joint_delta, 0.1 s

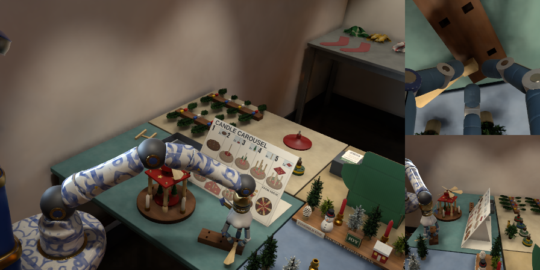R joints 40 52 -6 65 8 61 -7, 507 -400 799, 5 1 -100, 77 -64 3, 22, tips 0 -19 147, 17 10 146, -16 9 146. Torso joints 430. Base. Camera -565 -992 1937, 69 51 -51, 63 -77 9

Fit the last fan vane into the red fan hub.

R500509501509501482499501t500501500i499500500m500500500 B500500500
